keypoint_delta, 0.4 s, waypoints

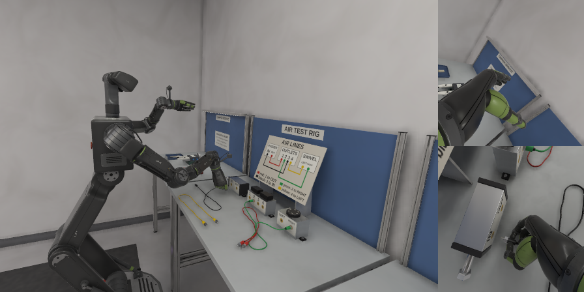R 52 505 1329, 19 75 64, 31 57 -76, 2, tips 19 34 106, 19 58 108, 7 45 62, -10 43 56, -22 42 51. L -175 20 1565, 98 18 11, 10 9 -99, 96, tips 15 12 123, 21 -106 124, 4 -106 125, -13 -107 122, -28 -104 102. Base. Camera 535, 1 18 98, 100 -4 0

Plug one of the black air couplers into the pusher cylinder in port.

R521499508501502497498496504t501504498i501496498m500500500r500500500l501499501 L500500500 B500500500
